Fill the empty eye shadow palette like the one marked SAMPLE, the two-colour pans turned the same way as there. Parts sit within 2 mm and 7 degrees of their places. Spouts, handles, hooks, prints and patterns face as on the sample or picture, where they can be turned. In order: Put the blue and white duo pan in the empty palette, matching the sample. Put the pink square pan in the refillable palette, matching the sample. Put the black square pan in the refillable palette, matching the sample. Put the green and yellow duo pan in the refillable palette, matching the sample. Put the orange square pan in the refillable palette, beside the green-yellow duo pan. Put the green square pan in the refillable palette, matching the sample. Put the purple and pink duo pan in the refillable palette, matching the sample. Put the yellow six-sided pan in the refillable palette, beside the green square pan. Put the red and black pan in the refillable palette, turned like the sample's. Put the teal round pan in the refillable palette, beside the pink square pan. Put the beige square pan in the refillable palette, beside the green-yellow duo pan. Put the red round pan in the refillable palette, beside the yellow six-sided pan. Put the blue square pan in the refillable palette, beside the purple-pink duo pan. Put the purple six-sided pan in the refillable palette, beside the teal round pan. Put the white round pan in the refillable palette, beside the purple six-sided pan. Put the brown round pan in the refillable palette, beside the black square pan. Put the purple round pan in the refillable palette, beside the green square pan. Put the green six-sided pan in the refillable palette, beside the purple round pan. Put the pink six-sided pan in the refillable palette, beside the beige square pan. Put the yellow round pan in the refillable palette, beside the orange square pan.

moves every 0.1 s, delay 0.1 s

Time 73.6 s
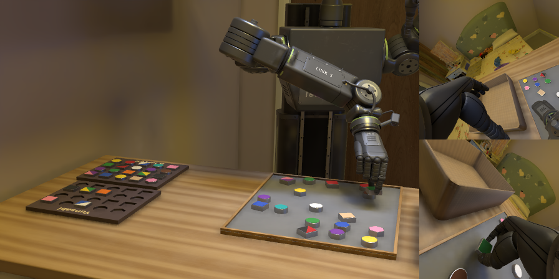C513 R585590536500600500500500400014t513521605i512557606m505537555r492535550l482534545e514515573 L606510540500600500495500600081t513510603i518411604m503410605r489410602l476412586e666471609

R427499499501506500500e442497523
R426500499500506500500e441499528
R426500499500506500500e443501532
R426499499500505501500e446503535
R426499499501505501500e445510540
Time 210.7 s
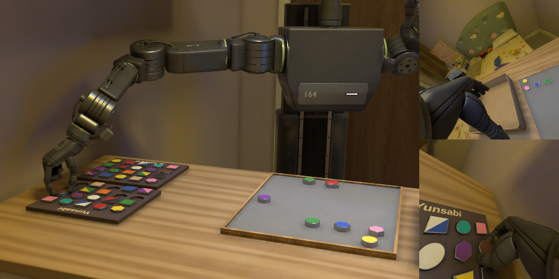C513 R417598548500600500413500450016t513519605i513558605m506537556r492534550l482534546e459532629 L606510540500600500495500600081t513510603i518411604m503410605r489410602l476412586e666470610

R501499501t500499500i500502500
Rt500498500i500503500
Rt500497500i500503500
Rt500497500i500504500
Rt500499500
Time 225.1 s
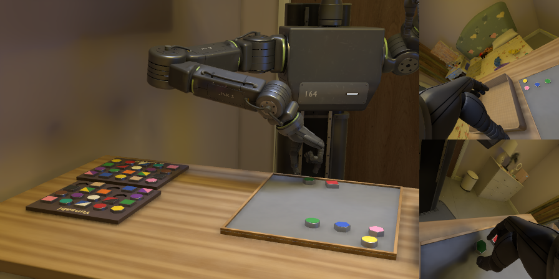C513 R561593575500600500596500528022t513515604i513563605m505537562r492534555l482533550e475534597 L606510540500600500495500600081t513510603i518411604m503410605r489410602l476412586e666470610

hold
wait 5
R500500501
hold
hold
R500504501
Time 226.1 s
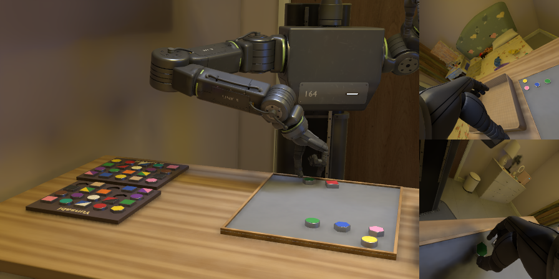C513 R562595575500600500596500529022t513515604i513563605m505537562r492534555l482533550e475535597 L606510540500600500495500600081t513510603i518411604m503410605r489410602l476412586e666470610

R500508502t500502500i500498500
R500509502t500504500i500496500
R501508501t500502500i500499500
R501505501t500503500i500497500
Rt500500501i499500500
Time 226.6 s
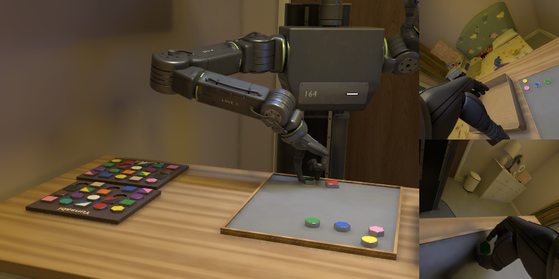C513 R562598575500600500596500529018t513518604i513561605m505537562r492534555l482533550e476536596 L606510540500600500495500600081t513510603i518411604m503410605r489410602l476412586e666470610

Rt500499500
Rt500502500i500498500
Rt500506500i500495500
Rt500505500
Rt500505500i500495500
Rt500504499i501496499
Rt500506498i501494498m500500498r499500498l500500498
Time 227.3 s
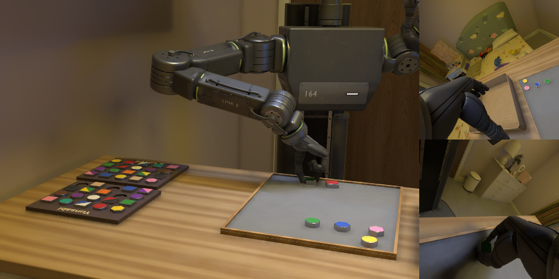C513 R562598575500600500596500529013t513521605i512558606m505537562r492534555l482533550e476536597 L606510540500600500495500600081t513510603i518411604m503410605r489410602l476412586e666470610

Rm500500497
Rt501508499i501493499r500500497l501500498
Rm500500497l501501498
hold
Rm500500497r500500498l500500498
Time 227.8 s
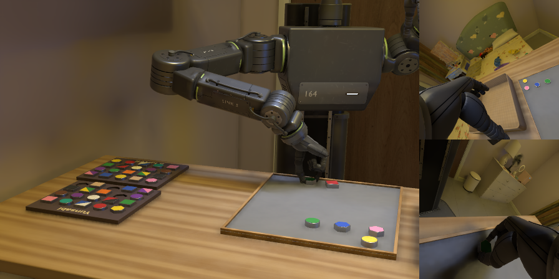C513 R562598575500600500596500529013t513522605i513557606m506537558r492534552l482534547e476536597 L606510540500600500495500600081t513510603i518411604m503410605r489410602l476412586e666470610

hold
hold
R500494501
R500488501
R497483500500504500500
R494481499500508500500
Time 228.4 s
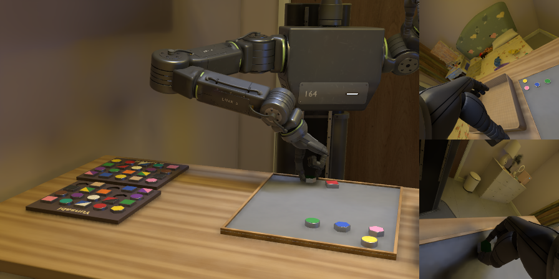C513 R562595575500600500596500529013t513522605i513557606m506537556r492534550l482533545e475535597 L606510540500600500495500600081t513510603i518411604m503410605r489410602l476412586e666470610

R487482497500515500500
R481484495500520500500
R474490494500523500500
R469494493500524500500
R465498492500525500500
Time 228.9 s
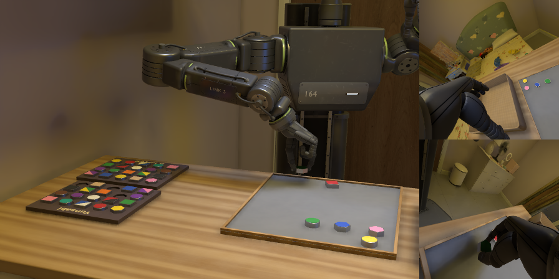C513 R553590573500600500600500503013t513522605i513557606m506537556r492534550l482533545e468532607 L606510540500600500495500600081t513510603i518411604m503410605r489410602l476412586e666470610

R464499492500525500500
R463500492500525500500
R464499491500525500500
R464499491500525501500
R464499491500525501500
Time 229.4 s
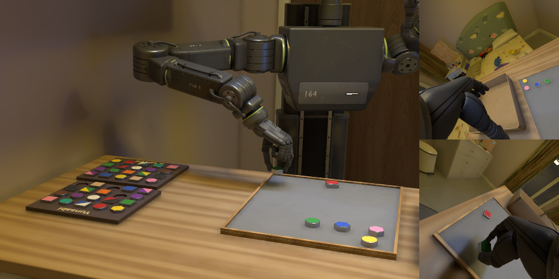C513 R538590569500600500595500468013t513522605i513557606m506537556r492534550l482533545e461531622 L606510540500600500495500600081t513510603i518411604m503410605r489410602l476412586e666470610

R464499492500525501500
R464499492499525500500
R464499492499525500500
R464499491499524500500
R464499491500525501500
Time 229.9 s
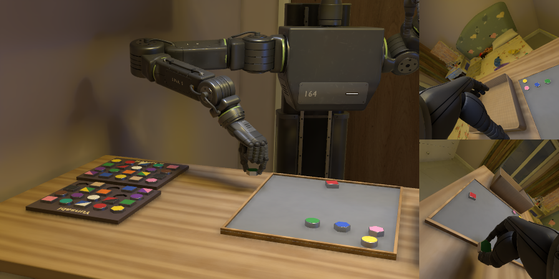C513 R523590566501600500578500437013t513522605i513557606m506537556r492534550l482533545e458530635 L606510540500600500495500600081t513510603i518411604m503410605r489410602l476412586e666470610

R464499491500525501500
R464500491500525501500e499501520
R464500491500525500500e499502518
R464499491500525500500e500502516
R464498491500525500500e500501514
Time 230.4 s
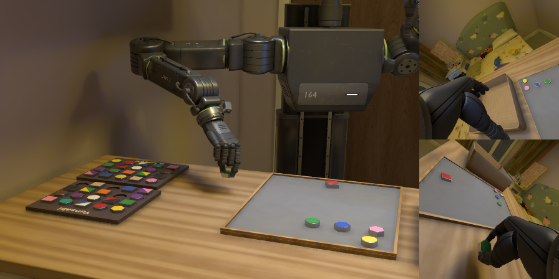C513 R508590562500600500551500414013t513522605i513557606m506537556r492534550l482533545e457530643 L606510540500600500495500600081t513510603i518411604m503410605r489410602l476412586e666471610

R464499492500525501500e501500512
R464499492500525501500e500501510
R464499491499525501500
R464499491499525501500
R464499491499525501500
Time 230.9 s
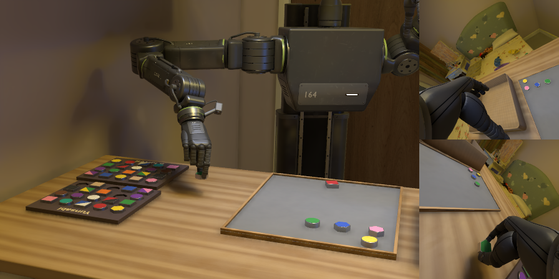C513 R493590558500600500518500402013t513522605i513557606m506537556r492534550l482533545e457531647 L606510540500600500495500600081t513510603i518411604m503410605r489410602l476412586e666471610

R464499492500525500500
R464499491500525500500
R464499491500525500500
R464499491500525501500
R464498491499525501500
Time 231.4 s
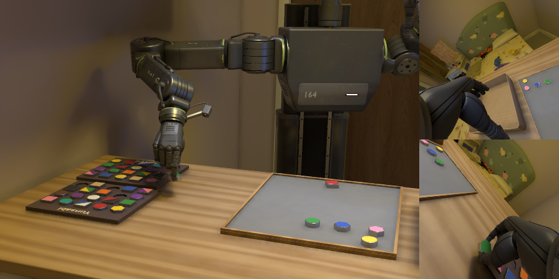C513 R478590554501600501483501401013t513522605i513557606m506537556r492534550l482533545e457530646 L606510540500600500495500600081t513510603i518411604m503410605r489410602l476412586e666471610

R464498492499525501500
R464499492499525501500
R464499492500525501500
R465499491500525501500
R466499491500525501500
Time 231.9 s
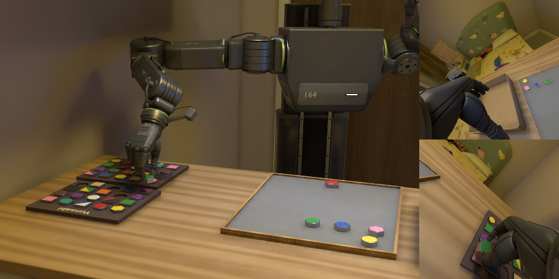C513 R463590550500600500450500413012t513522605i513557606m506537556r492534550l482533545e457530643 L606510540500600500495500600081t513510603i518411604m503410605r489410602l476412586e666471610

R467499492500524501500
R472503493500523501500
R477507495500521500500
R484509497499517500500
R490509498499512501500
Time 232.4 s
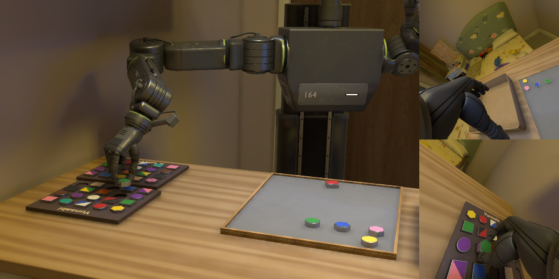C513 R452592547501600500426501433012t513522605i513557606m506537556r492534550l482533545e458531637 L606510540500600500495500600081t513510603i518411604m503410605r489410602l476412586e666471610

R495507500500507501500
R499506500
hold
R501502501
hold
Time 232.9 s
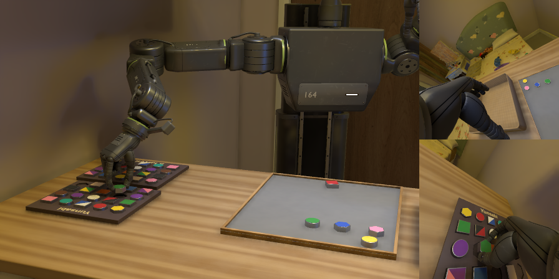C513 R451595547500600500422500437012t513522605i513557606m506537556r492534550l482533545e458531635 L606510540500600500495500600081t513510603i518411604m503410605r489410602l476412586e666471610

hold
hold
R501502500
R502505500500499500500
R502507500
R502507501
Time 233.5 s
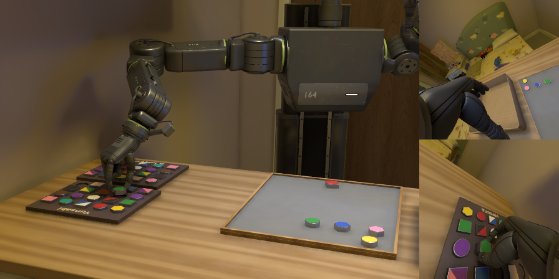C513 R451596547500600500422500437012t513522605i513557606m506537556r492534550l482533545e458531634 L606510540500600500495500600081t513510603i518411604m503410605r489410602l476412586e666471610

R501505501
hold
hold
R501500501
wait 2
Rt501503499i500496499
Rt500499500i500499500
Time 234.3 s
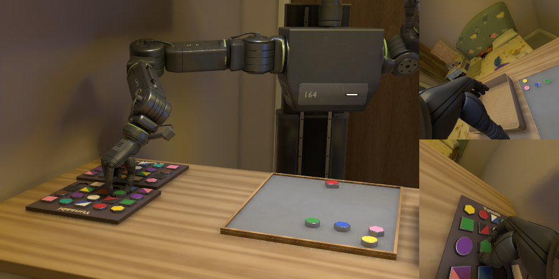C513 R451598547500600500423500437012t513522605i513558606m506537556r492534550l482533545e458531634 L606510540500600500495500600081t513510603i518411604m503410605r489410602l476412586e666471610

Ri500501500
Rt500499500i500502500
Rt500498500i500503500
Rt500497500i500504500
Rt500495500i500505500
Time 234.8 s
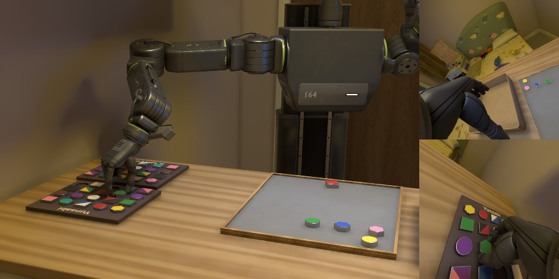C513 R451598547500600500423500437016t513520605i513560605m506537556r492534550l482533545e458531634 L606510540500600500495500600081t513510603i518411604m503410605r489410602l476412586e666471610

Rt500495500i500505500
Rt500495500i500504500
Ri500503500
R501498501
R501496501t500501500i500499500m500500507r500500505l500499505
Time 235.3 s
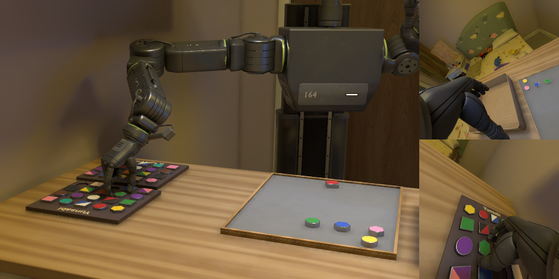C513 R451598547500600501423500437023t513515605i513564605m506537556r492534550l482533545e458531634 L606510540500600500495500600081t513510603i518411604m503410605r489410602l476412586e666471610

R501492501t500505499i500496499m500500506l500499504
R501487501t500508499i500493499m500500502r500501502l500500501
R504483500499498500500t500506499i500495500l500501499
R509481498500496500500t500501500i500500501m499500500l500501500
R519482494500492500500t500495501i500504501m500500502r500500501l500500501
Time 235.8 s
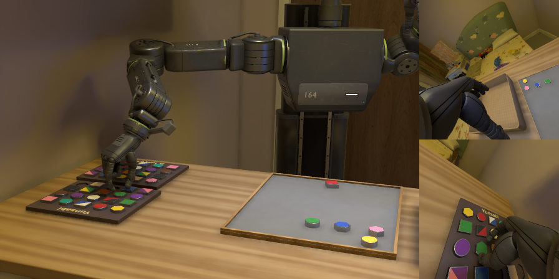C513 R452593546500600500424500435014t513521604i513559605m505536560r492534554l482533548e458531635 L606510540500600500495500600081t513510603i518411604m503410605r489410602l476412586e666471610

R531486489500488500500t500494500i500504500
R544491484500485500500t500495500i500503500l500500501
R556495479500484500500r500499501
R564498476500484500500e508498468 Le499500499
R568499475500483500500e510497463
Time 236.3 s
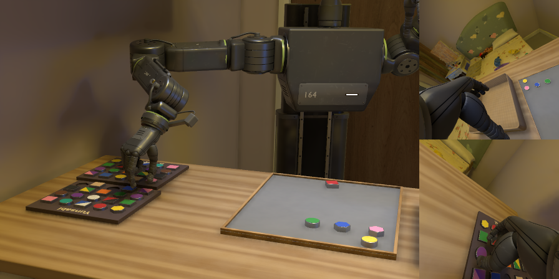C513 R469590539500600501437500422022t513515604i513563605m506536562r492534555l482533550e459531628 L606510540500600500495500600081t513510603i518411604m503410605r489410602l476412586e666471610

R569498475499483500500e513497461
R569498475499483500500e515498459
R569499475500483500500e518499458
R569499475500483500500e522499455
R570499475500483499500e525499455
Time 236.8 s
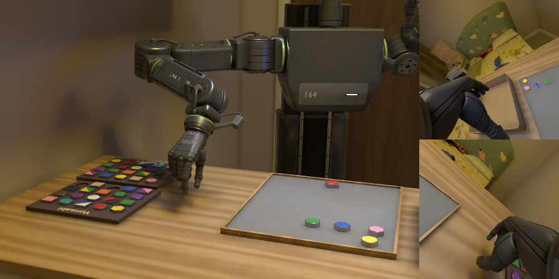C513 R497590528499600500458500409022t513515604i513563605m506536562r492533555l482533550e465530612 L606510540500600500495500600081t513510603i518411604m503410605r489410602l476412586e666471610

R570499475500483499500
R570499475500483499500
R570499475499483500500
R569499475499483500500
R569499475499483500500e540499460
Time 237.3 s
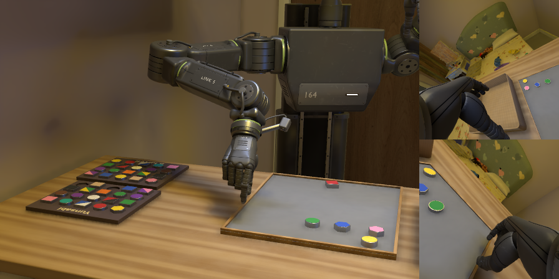C513 R525590517500600500480500402022t513515604i513563605m506536562r492533555l482533550e477530594 L606510540500600500495500600081t513510603i518411604m503410605r489410602l476412586e666471610

R569499475500483500500
R570498475500483500500
R570498475499483500500
R569499475499484499500
R568500476499484499500e553506473
